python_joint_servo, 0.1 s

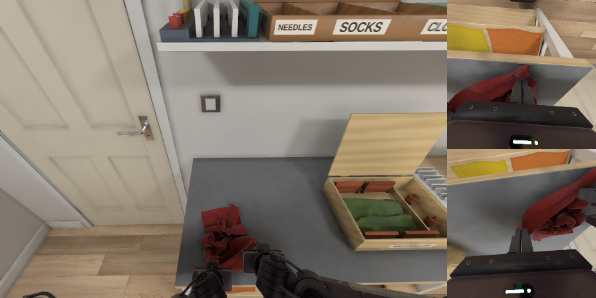R joints 25 51 -84 125 14 -73 74, 366 -112 886, 55 0 -84, 1 100 0, 2. L joints 20 33 -89 111 29 -75 60, 329 30 824, 46 -1 -89, 2 100 -1, 2. Torso joints 830. Base. Head 0 42. Camera 137 -1 1548, 74 0 -67, 0 -100 0
right.servo_j([0.434, 0.896, -1.470, 2.184, 0.237, -1.276, 1.290])
right.gripper.move(0.002)
left.servo_j([0.343, 0.574, -1.552, 1.933, 0.512, -1.308, 1.041])
left.gripper.move(0.002)
torso.move(0.830)
base.move(0.000, 0.000, 0.000)
head.move(-0.001, 0.734)

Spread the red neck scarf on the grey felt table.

right.servo_j([0.476, 0.888, -1.505, 2.184, 0.263, -1.297, 1.289])
right.gripper.move(0.000)
left.servo_j([0.410, 0.581, -1.612, 1.960, 0.557, -1.346, 1.049])
left.gripper.move(0.000)
